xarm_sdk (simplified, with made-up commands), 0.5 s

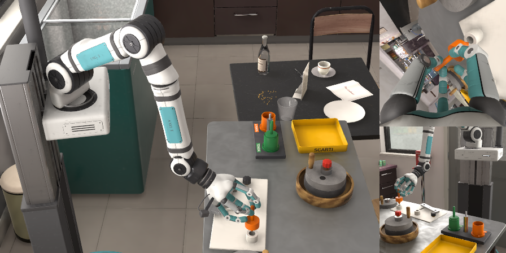R 572 -348 131, 75 -35 -56, 31 94 -17, 23, tips 0 -13 147, 32 -10 147, 20 27 147, -6 10 147, -32 -10 147. Base. Camera 282 -1619 1340, 8 82 -57, 99 -12 -4
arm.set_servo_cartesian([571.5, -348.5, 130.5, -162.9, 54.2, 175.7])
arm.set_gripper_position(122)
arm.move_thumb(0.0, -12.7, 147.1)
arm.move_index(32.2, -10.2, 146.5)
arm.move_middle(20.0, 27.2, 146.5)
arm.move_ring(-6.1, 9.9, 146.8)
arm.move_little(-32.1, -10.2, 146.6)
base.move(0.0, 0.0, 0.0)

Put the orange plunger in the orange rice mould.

arm.set_servo_cartesian([602.7, -253.3, 176.1, -163.0, 54.0, 179.1])
arm.set_gripper_position(43)
arm.move_thumb(0.0, -8.0, 144.9)
arm.move_index(32.5, -10.2, 146.6)
arm.move_middle(20.3, 27.4, 146.6)
arm.move_ring(-3.7, 3.6, 143.4)
arm.move_little(-32.4, -10.2, 146.7)
base.move(-0.1, -0.1, 0.0)
